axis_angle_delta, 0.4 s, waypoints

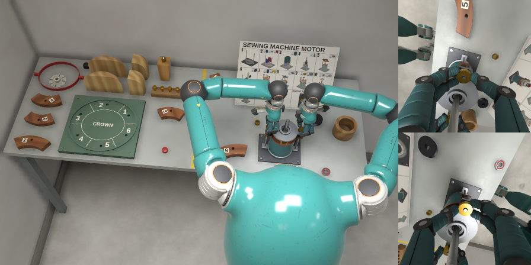R 417 -71 179, 0 0 -100, -92 -39 0, 19, tips 0 -18 145, 12 17 146, -12 17 146. L 415 58 178, 0 0 -100, 98 22 0, 19, tips 0 19 145, 12 -17 146, -12 -17 146. Base. Camera -562 209 1668, 52 7 -85, 12 -99 -1

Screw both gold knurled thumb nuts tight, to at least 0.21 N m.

right position: 0.0 -0.2 0.1; rotation: -0.01 -0.01 -1.00 51.7; gripper: 0.4; thumb: 0.0 1.2 -0.5; index: 0.0 -0.9 -0.3; middle: 0.0 -1.0 -0.4
left position: -0.1 -0.1 0.1; rotation: 0.00 0.00 -1.00 51.8; gripper: 0.4; thumb: 0.0 -1.3 -0.5; index: 0.0 0.8 -0.3; middle: 0.0 1.0 -0.3
base: 0.0 0.0 0.0
